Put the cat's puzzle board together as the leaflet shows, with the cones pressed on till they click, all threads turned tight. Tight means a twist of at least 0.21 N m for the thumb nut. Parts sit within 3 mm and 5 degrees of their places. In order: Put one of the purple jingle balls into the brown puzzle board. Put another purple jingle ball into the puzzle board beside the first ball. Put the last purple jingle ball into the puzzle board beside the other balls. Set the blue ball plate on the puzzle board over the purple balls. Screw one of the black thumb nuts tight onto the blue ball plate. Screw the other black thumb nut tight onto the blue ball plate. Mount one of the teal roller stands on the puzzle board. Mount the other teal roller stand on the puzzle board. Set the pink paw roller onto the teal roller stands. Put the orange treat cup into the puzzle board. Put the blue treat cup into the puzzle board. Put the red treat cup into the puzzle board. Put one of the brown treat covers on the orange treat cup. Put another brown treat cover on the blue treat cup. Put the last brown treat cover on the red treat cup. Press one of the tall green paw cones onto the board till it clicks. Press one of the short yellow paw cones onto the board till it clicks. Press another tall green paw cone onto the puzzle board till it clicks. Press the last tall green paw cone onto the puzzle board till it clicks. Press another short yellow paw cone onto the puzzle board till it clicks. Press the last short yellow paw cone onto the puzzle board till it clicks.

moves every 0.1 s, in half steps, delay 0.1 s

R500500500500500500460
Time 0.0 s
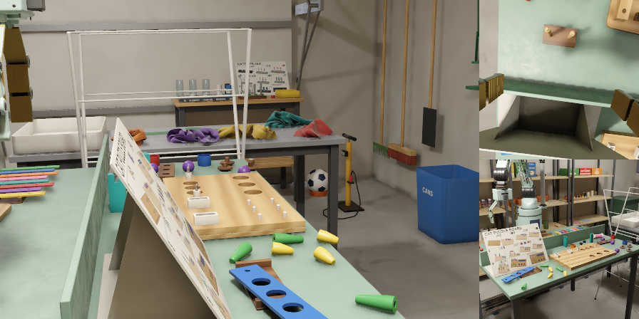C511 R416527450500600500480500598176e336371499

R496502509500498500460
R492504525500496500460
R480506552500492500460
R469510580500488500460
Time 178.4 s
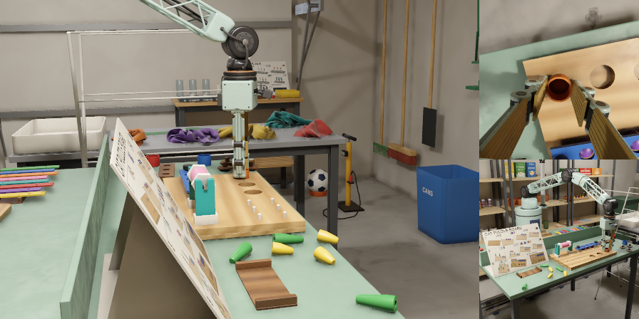C511 R497582630499600500486500401043e395448600

hold
R500500500500500500510
hold
hold
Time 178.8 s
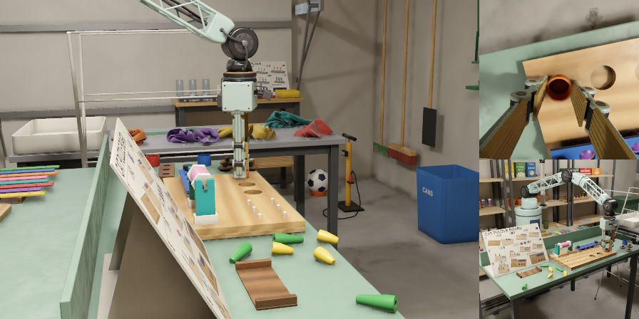C511 R497583630499600500486500401045e395448600

hold
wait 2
R500484500
R498468506500498500511
R486450529500494500500
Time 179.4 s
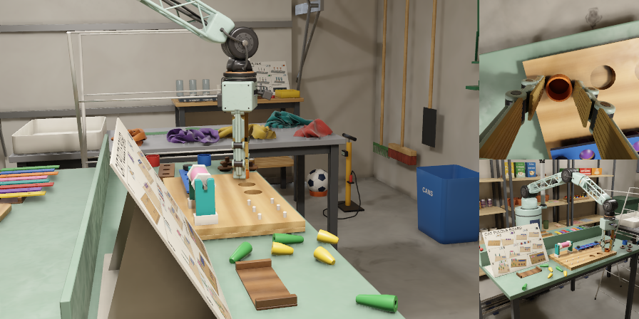C511 R497582630499600500486500401054e395447599

R473448558500492500500
R463454584500490500500
R456468594498488499500
R453482602497486501500
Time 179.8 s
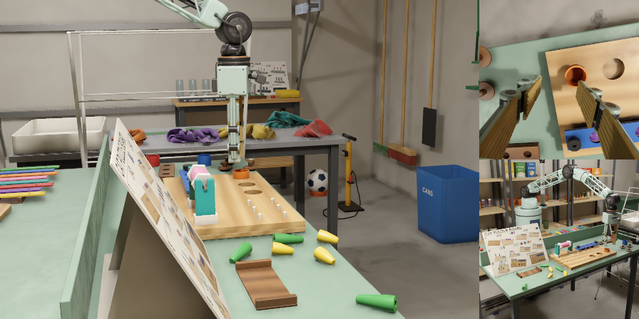C511 R492572641500600501491501400065e390439605

R450488603499484502500
R452494604501484503500
R452494604502486501500
R452494604502486501500
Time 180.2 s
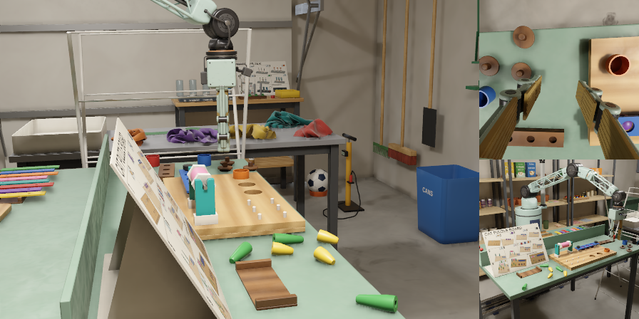C511 R483569663500600500502500400065e384437618

R452496604500486500500
R453496602502486501500
R452496604502486501500
R455494598502486501500
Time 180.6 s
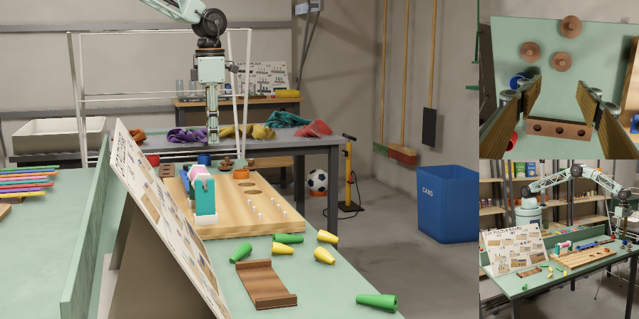C511 R474568685500600499512499401065e378439631

R458498591502488501500
R475512559
R489526526502498501500
R499524502
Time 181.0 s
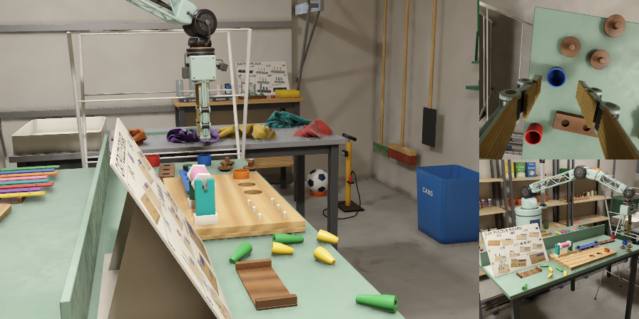C511 R466567703500600499520499402065e374443642

hold
hold
R502498501
hold
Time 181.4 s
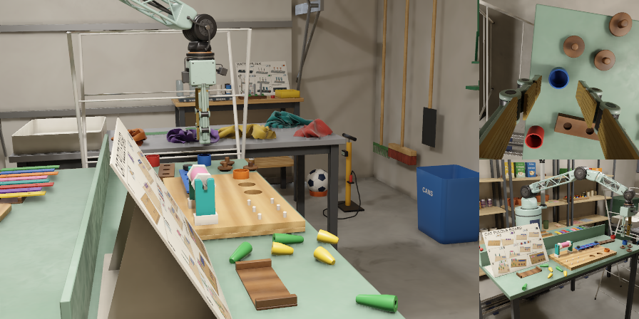C511 R466570704500600500520500402065e374444642

R500502500500500500494
R500510500
R502520501
R504536502
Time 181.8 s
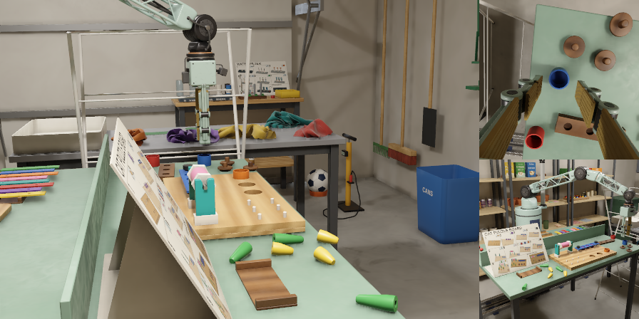C511 R466571704500600500520500402059e374445642

R504546502
R502552501
R500550500
R500536500
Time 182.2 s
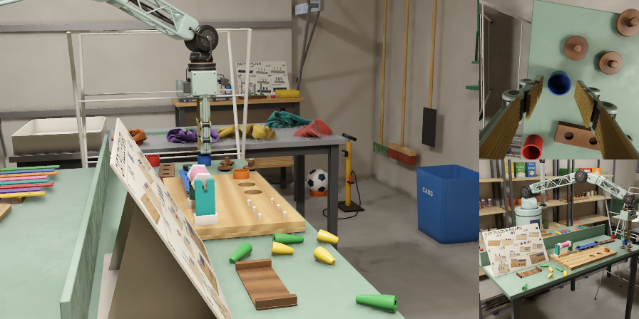C511 R466580704499600500520500402059e376452643

R500526500
R500512500
hold
hold
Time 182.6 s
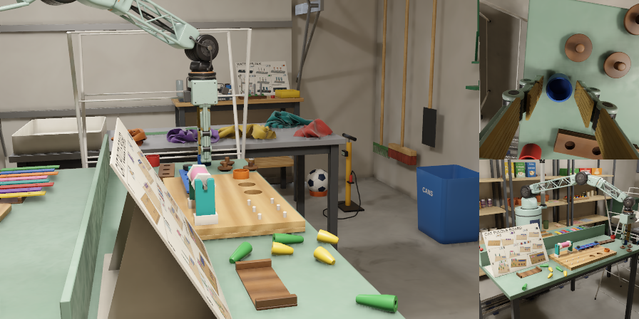C511 R466586704500600500520500402059e376455643

R500500500500500500460
R500502500500500500460
R500500500500500500460
R500500500500500500460
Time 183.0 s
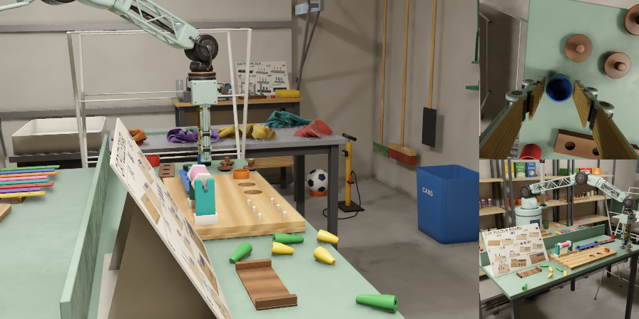C511 R466586704500600500520500402046e376455643

R500500500500500500490
R500500500500500500490
R500500500500500500490
hold
hold
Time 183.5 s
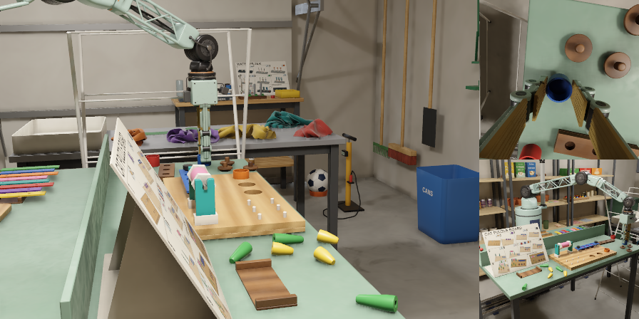C511 R466586704500600500520500402044e376455643

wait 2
R500482500
R496464498
R483444489
R470440472
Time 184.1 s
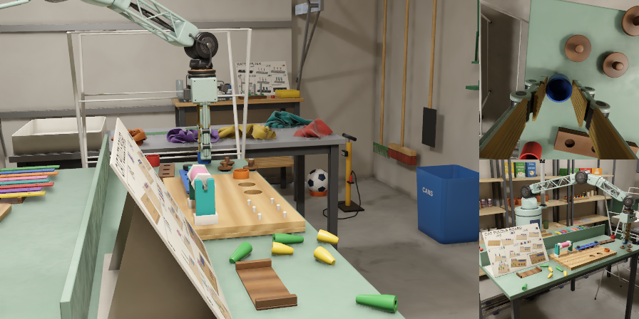C511 R466582704500600500520500402044e376452643

R468444441
R477456415499502502500
R500476396498508504500
R521486392498514506500
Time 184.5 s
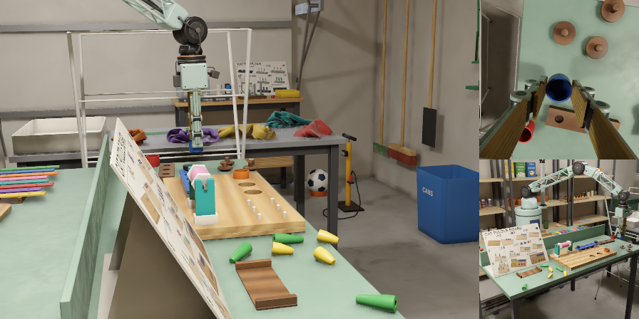C511 R460572693502600501520500402044e371431636

R537496390498516506500
R543500392498514504500
R545500393497512501500
R545502393498512499500
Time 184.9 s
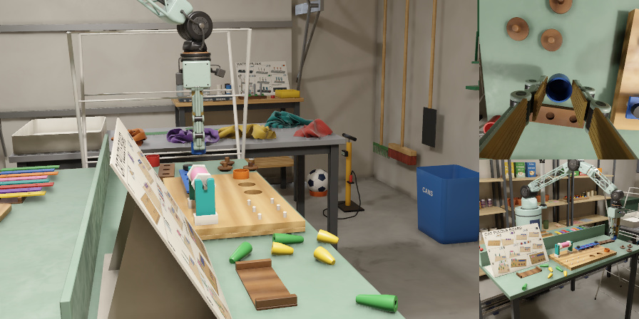C511 R466570670500600501510501401044e376424623

R544502395498512499500
R542500394498512499500
R544500395498512499500
R544500395498512499500
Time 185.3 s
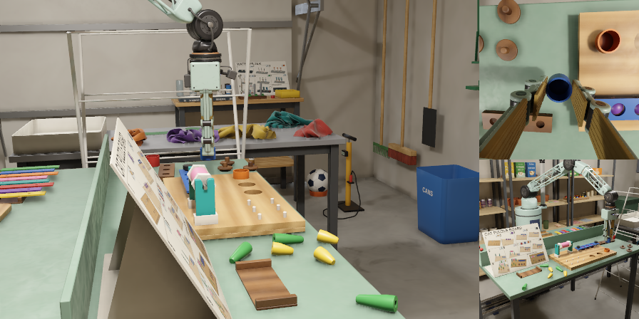C511 R474570648500600501501501400044e381423609

R545500393498512499500
R546502396498512499500
R551504398498514499500
R560508408498514499500
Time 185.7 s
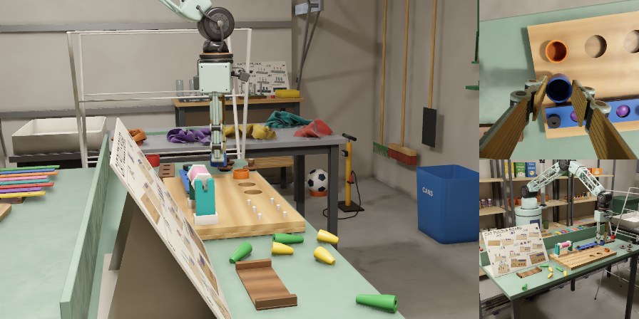C511 R483570625500600501492501400044e387424596

R576518437
R585528468
R561538493
R532536502
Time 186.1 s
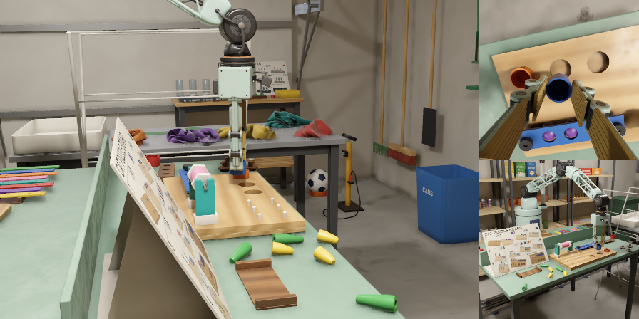C511 R498573610498600501486501401044e395438587

R511518505
hold
R499498502
hold
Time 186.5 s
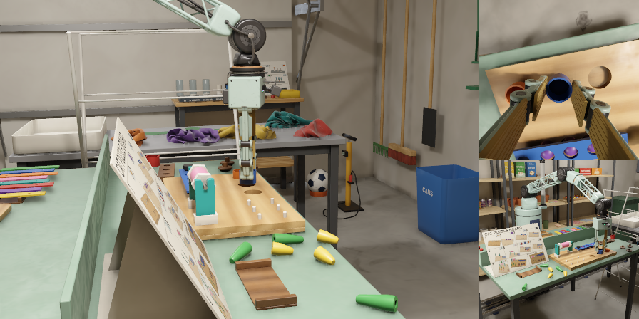C511 R502578610500600500486500401044e397444588

hold
hold
R496504498500502500500
R494508500
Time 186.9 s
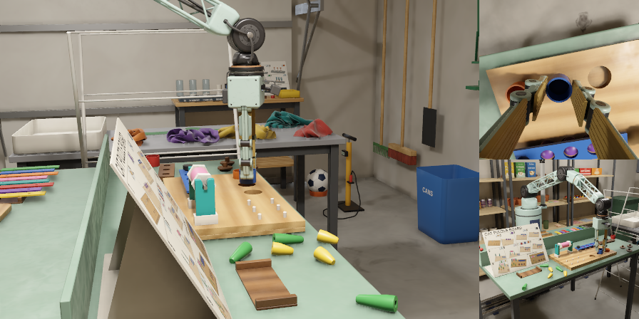C511 R502578611500600500486500401044e397444588

R496514500497502501500
R500516500
R500520500
R500516500
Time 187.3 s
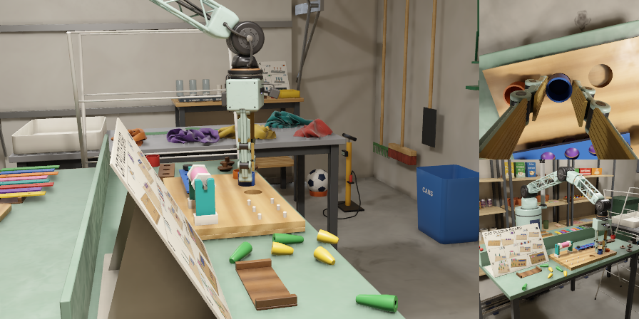C511 R501581610499600499485499401044e397445588

R500508500501500498500
hold
hold
hold
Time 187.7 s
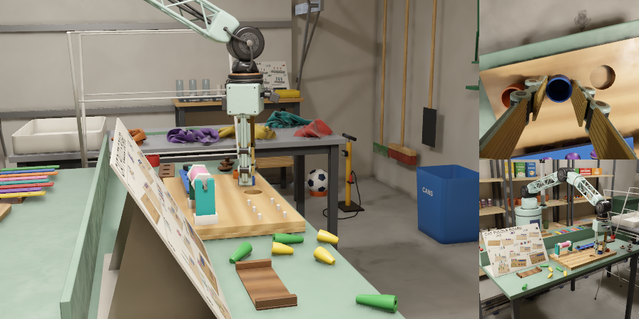C511 R501583610500600499485499401044e397446588

R502500501500500500510
hold
hold
hold
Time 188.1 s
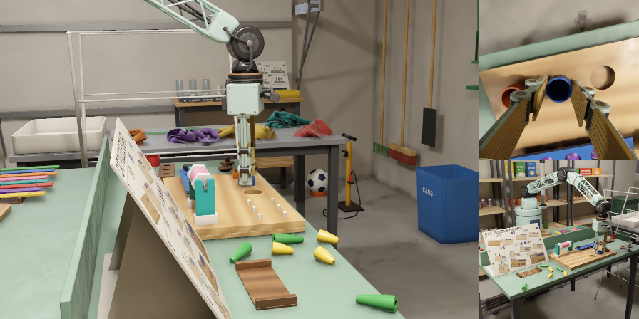C511 R501583610500600499485499401044e397446588

hold
hold
R500484500
R496466505500500500511
R476452527502506501500
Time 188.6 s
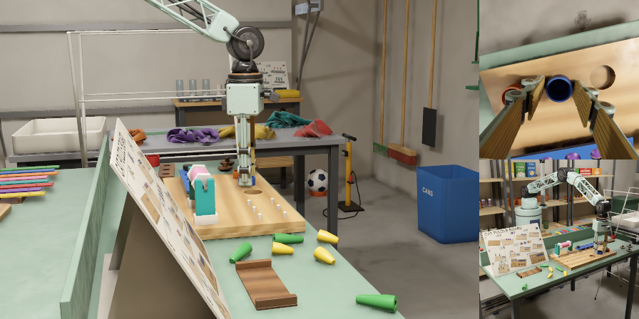C511 R501582611500600499485499401054e397446588

R452454553503512503500
R434462574501516503500
R428468583500516504500
R424476588502518505500
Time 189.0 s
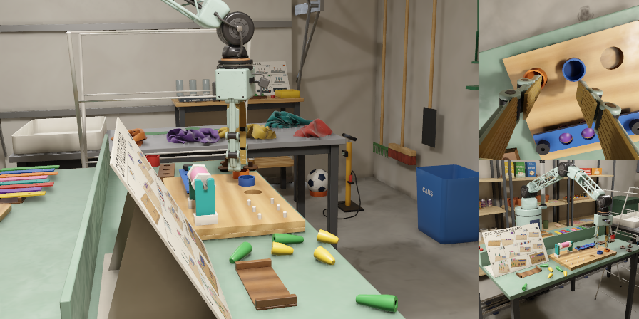C511 R493573620500600501478501403065e392434593

R424484588504520506500
R422490587503520508500
R422492587503520508500
R422496589503520508500
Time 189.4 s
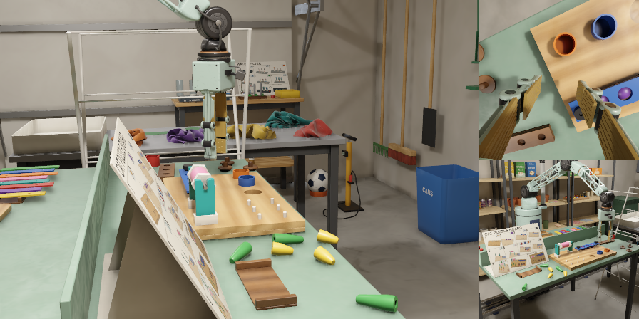C511 R478569639498600503464502407065e384423603

R422494589504518506500
R424496589504518506500
R422498589503518508500
R424496589501518507500
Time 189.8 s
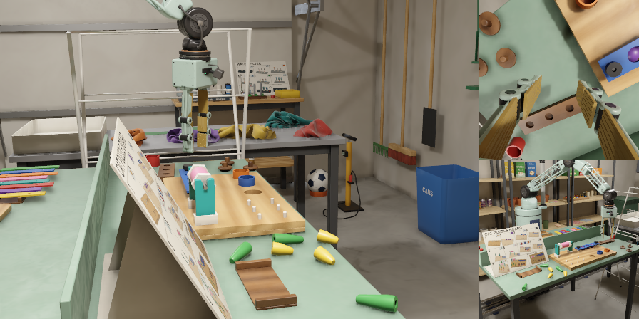C511 R462568658496600505451503413065e376417614

R424496589502520505500
R422496589504522506500
R422496587503522508500
R424492588503518508500
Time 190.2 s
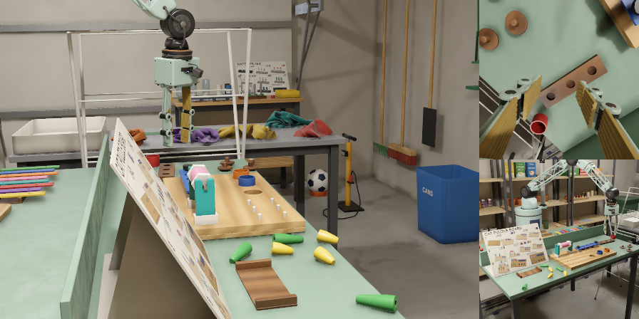C511 R446567677494600507438502421065e368413624

R424492588504516506500
R426494584504516506500
R432500575504516506500
R454516552502510505500
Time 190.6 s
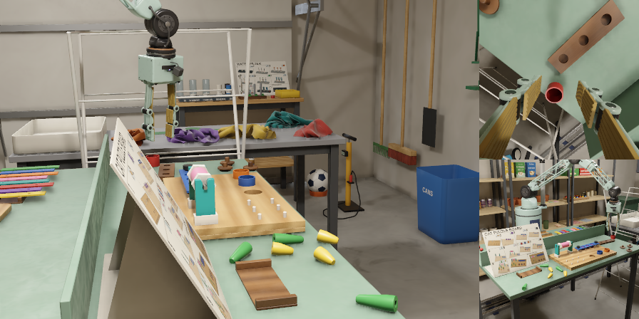C511 R430566696492599509428501430065e360410634

R478526526
R497522507
hold
R501498498
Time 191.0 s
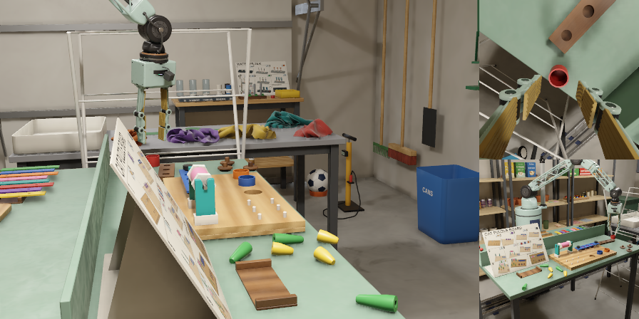C511 R424570703491599510425500434065e358412640

hold
R500504500502500501494
R499510502
R499520502
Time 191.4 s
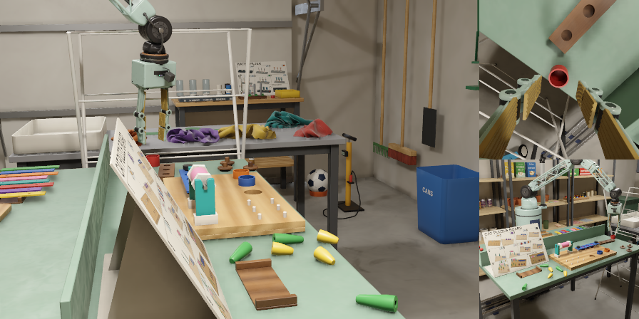C511 R424570703490599511425500434063e358412639

R498536504
R498548506
R497554507
R496550505
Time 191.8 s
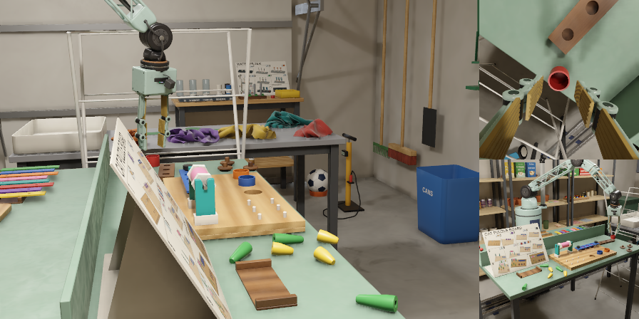C511 R424577704490599511425500433059e360417641

R497538503
R497528501
R499512502
hold
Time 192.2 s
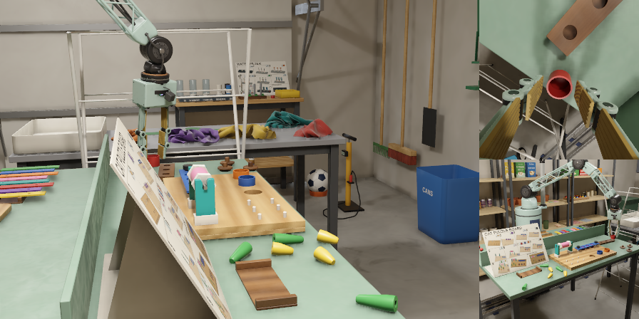C511 R423585705490599511425500433059e362422643

R500500500
R500500500500500500460
R500500500500500500460
R500500500500500500460
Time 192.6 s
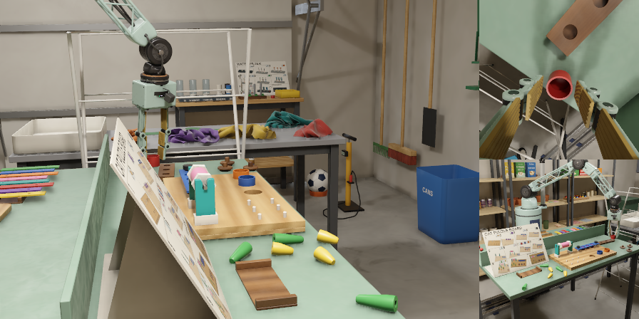C511 R423586705490599511425500434059e362422643

R500500500500500500460
R500500500500500500490
R500500500500500500490
R500500500500500500490
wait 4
R500484500
R500464496
